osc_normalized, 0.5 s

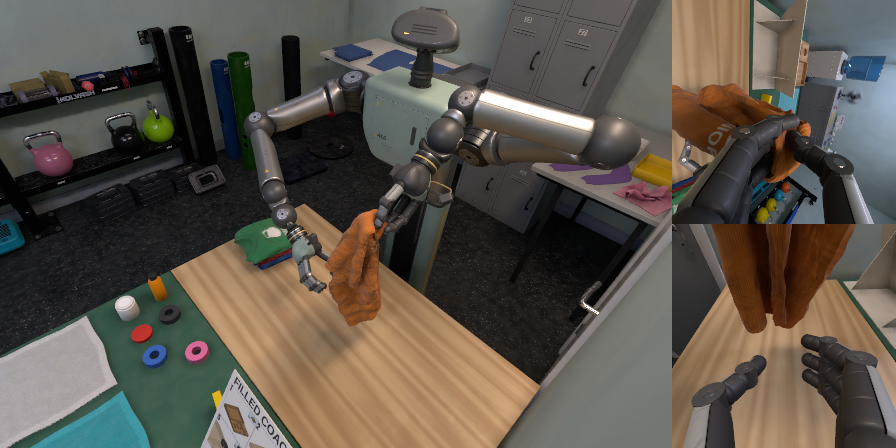R 524 95 965, 6 87 -49, 100 -4 5, 40, tips 0 -30 145, 23 28 146, 0 28 146, -23 28 146. L 524 254 1290, 79 -2 -62, 62 0 79, 0, tips 0 10 145, 23 7 143, 0 -7 149, -23 1 144. Base. Camera 1040 601 1824, -55 -51 -66, -70 71 3

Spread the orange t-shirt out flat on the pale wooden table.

[0.020, 0.164, -0.011, 0.069, 0.005, -0.001, 0.51, 0.000, 0.026, -0.001, 0.000, -0.025, -0.001, 0.000, -0.025, -0.002, 0.000, -0.025, -0.001, 0.000, 0.000, 0.000, 0.000, 0.000, 0.000, 1.00, 0.000, 0.000, 0.000, 0.000, 0.000, 0.000, 0.000, 0.000, 0.000, 0.000, 0.000, 0.000, 0.000, 0.000, 0.000]
